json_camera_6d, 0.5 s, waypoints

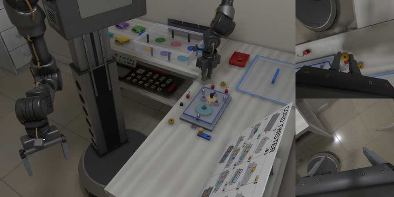R -333 218 841, 8 90 42, -81 30 -51, 110. L 295 -106 1261, 4 77 64, 87 -34 35, 24. Base. Camera 789, -4 -77 -64
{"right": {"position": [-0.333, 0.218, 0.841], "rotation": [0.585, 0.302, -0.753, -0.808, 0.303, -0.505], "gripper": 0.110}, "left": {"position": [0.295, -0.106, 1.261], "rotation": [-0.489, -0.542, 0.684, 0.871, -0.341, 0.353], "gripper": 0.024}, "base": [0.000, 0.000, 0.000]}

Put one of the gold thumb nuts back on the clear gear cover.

{"right": {"position": [-0.333, 0.219, 0.841], "rotation": [0.584, 0.302, -0.753, -0.808, 0.305, -0.504], "gripper": 0.110}, "left": {"position": [0.269, -0.064, 1.183], "rotation": [-0.815, -0.348, 0.464, 0.578, -0.542, 0.610], "gripper": 0.000}, "base": [0.000, 0.000, 0.000]}
